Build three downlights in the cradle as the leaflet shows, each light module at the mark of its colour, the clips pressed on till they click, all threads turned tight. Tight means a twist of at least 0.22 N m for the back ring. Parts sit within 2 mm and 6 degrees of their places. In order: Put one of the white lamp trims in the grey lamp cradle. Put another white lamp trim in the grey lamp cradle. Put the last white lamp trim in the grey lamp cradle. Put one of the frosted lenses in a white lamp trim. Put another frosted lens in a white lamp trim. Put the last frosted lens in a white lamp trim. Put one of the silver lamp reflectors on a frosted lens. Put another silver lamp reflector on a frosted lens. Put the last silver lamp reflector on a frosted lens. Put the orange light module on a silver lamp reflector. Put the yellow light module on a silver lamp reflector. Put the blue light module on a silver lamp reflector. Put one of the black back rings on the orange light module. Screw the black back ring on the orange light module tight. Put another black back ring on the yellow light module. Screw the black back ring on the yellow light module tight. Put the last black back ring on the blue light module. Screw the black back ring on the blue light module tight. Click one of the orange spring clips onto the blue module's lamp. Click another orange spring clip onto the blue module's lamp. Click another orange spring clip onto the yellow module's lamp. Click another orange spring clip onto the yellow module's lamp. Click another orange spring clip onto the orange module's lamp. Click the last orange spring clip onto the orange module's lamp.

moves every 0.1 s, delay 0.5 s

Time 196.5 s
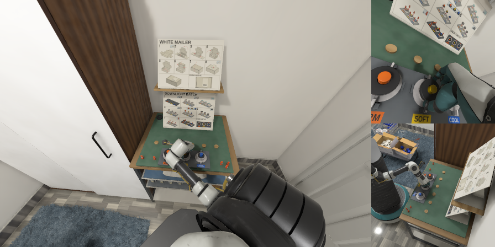C542 R498677371499600500555501584036t515511625i515579625m506545563r490543556l478542551e526638284 E457542

hold
hold
hold
hold
Rt500509499i501491499
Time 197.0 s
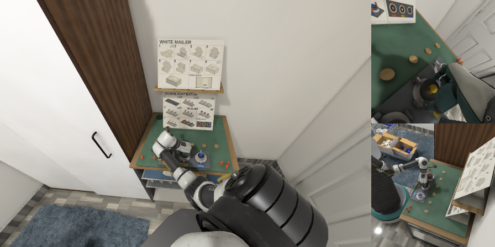C542 R498677370500600500599500514036t515511624i515579625m506545563r490543556l478542550e512632296 E457542

R500498499500499500500t500502500i500498500
Rt500498500i500502500
R500497499501496500500t500496500i500504500
R499497499500478500500t500495500i500504500
R499498499500457501500
R500499498500444500500t501500500i500503500m500499505r500498504l500498504
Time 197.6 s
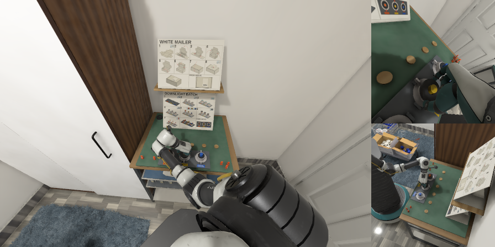C542 R498677370500600499599500515038t515510624i515580626m506545563r490543556l478542550e511632296 E457542

R501498499501441500500t500502500m500499506r500499504l500499503
R500498499501441500500m500500506r500498507l501498505
R499498500501441501500m500500506r500499504l501499502
R499499500500441501500m500499505r500500503l500500502
R499498500500442501500r500500502l500500502
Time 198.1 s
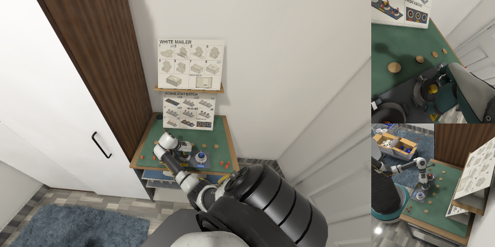C542 R498677370500600499581501559044t515506624i515585626m506545564r490542557l478541551e520636287 E457542

R498498499500442501500m500500502r500500502
R498498499500443501500r500500502l500500502
R498499499500446501500r500500502l500500502
R498498499500449501500r500499501
R499498499500452501500
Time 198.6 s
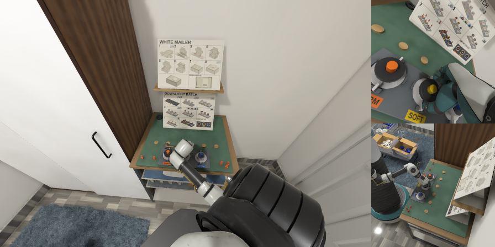C542 R498677371501600499494501600042t515507624i515586626m506543573r490541563l478540556e546636281 E457542

R499498500499452501500
R499498500499453501500
R499498500499453501500
R499498499499452500500
R499498499499448500500
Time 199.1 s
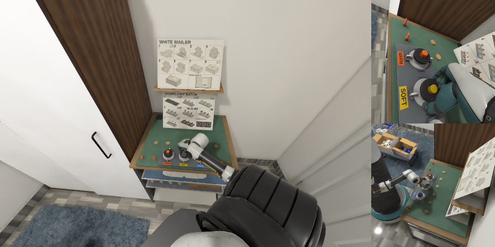C542 R497677370501600501417500556042t515507624i515586626m506544574r490540566l478540559e566624295 E457542

R498498498499445500500
R499497499499442500500
R499497498499441500500
R499497498499455500500
R499497497499477500500
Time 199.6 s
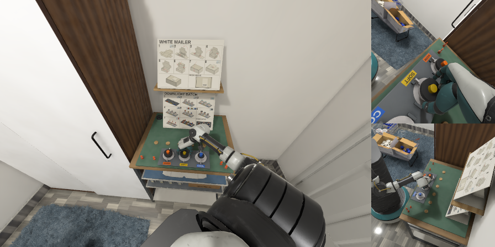C542 R497678370501600501403501477042t515507624i515586626m506544574r490540566l478540559e558619310 E457542

hold
hold
R501498499500500499500
hold
hold
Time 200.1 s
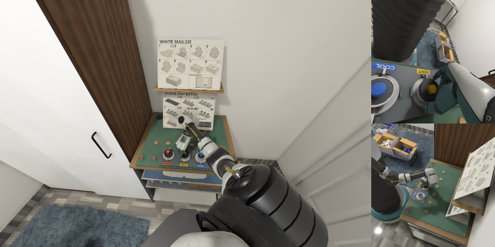C542 R497677370499600500448500415042t515507624i515586626m506544574r490540566l478540559e534618319 E457542

R499498498500501500500t500505500i500496500
R499498498500503500500
R500498499500506500500t500500501i500496500
R500499499500511500500t500498500i500495500
R501499499500528500500t500499500i501500500
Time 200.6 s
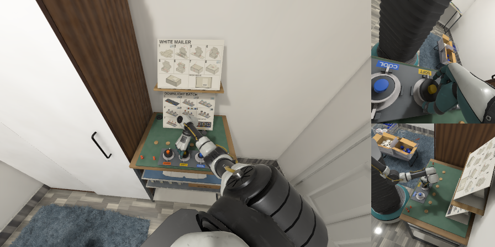C542 R497677370500600500449500414042t515507624i515586626m506544574r490540566l478540559e533618319 E457542

R500499499501545500500t500506500i501496500m500500499l501500500
R501498499501555500500t501512499i501491499m500500497r500500497l501500498
R500498499500557500500t501515498i501486498
R500498499500555501500t502514499m500500497r500500497l501500497
R499498499500551501500t502515499i501484498m500500497r500500497
